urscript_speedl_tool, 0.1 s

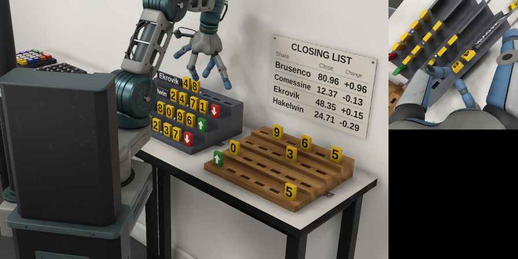R 26 625 1825, -13 98 14, 71 -1 70, 22, tips 0 -21 158, 124 0 138, 0 20 157, -124 0 138. Base. Camera 764, 0 41 91, 100 -1 0

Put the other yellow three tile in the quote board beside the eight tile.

speedl(in_tool([-0.224, -0.038, -0.029, 0.01, -0.10, 0.00]), a=5)
rq_move(221)
set_thumb([0.000, 0.000, 0.000])
set_index([0.000, 0.000, 0.000])
set_middle([0.000, 0.000, 0.000])
set_ring([0.000, 0.000, 0.000])
set_base([0.000, 0.000, 0.00])
